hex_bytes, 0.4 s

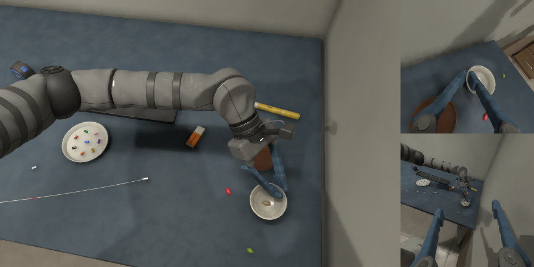R 109 387 -87, 1 42 91, 92 -35 15, 124. L 153 664 234, 44 72 -54, -71 -8 -69, 3. Camera 707, -3 87 50, 100 3 0

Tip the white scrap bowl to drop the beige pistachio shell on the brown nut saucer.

8008008008008008000008356FB72C8AE654B0EFFF
